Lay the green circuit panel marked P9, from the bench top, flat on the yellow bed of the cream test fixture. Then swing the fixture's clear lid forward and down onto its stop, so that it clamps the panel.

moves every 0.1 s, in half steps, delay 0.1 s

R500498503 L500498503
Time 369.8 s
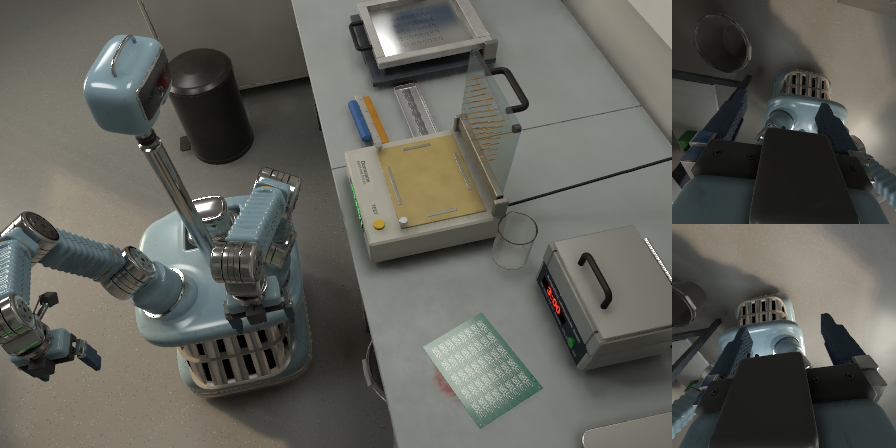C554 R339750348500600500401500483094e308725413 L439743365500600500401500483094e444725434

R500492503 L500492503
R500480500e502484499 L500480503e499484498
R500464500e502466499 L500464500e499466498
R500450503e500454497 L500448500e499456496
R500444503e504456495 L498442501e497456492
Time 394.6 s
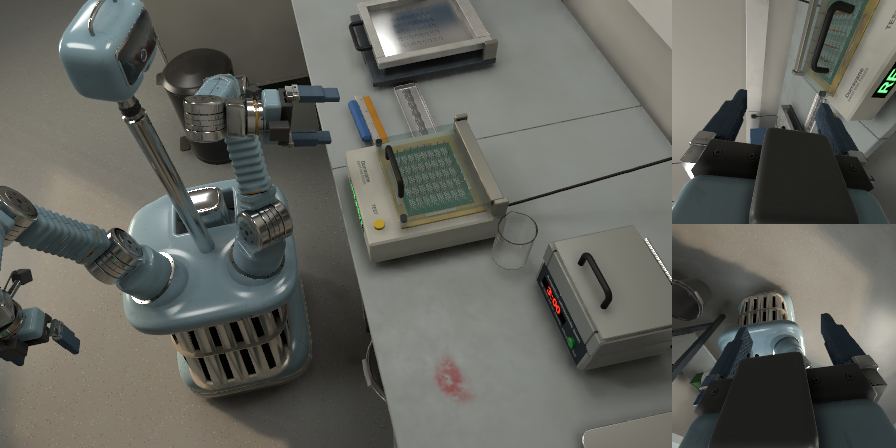C554 R339727348500600500401500483094e308702413 L482674435595526517474597496094e418705490

hold
hold
hold
hold
hold
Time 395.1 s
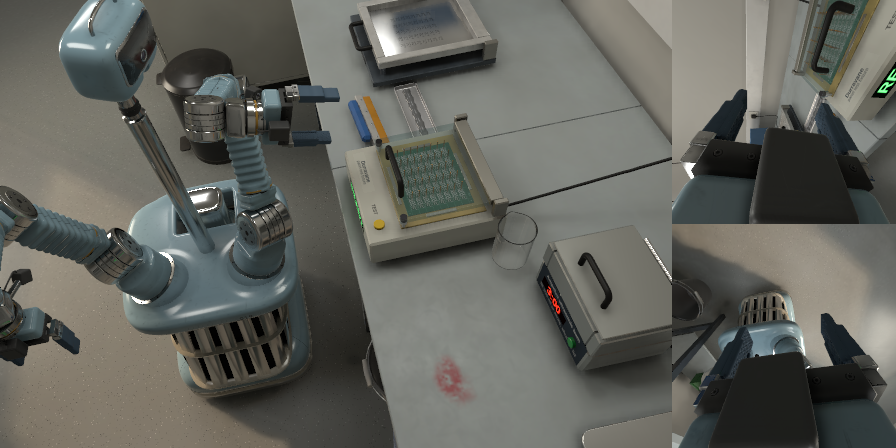C554 R339727348500600500401500483094e308702413 L482674435595526517474597496094e418705490

done
